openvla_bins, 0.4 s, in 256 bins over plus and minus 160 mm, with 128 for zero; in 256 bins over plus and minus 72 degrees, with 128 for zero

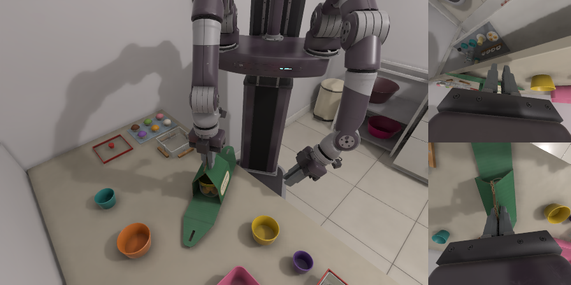R -16 63 729, 4 76 65, 95 18 -27, 8. L 250 125 785, -55 63 55, -2 65 -76, 14. Base. Camera 666, -4 -76 -65

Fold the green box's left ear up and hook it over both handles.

124 90 99 129 156 151 12 124 128 129 128 128 128 37 128 128 128
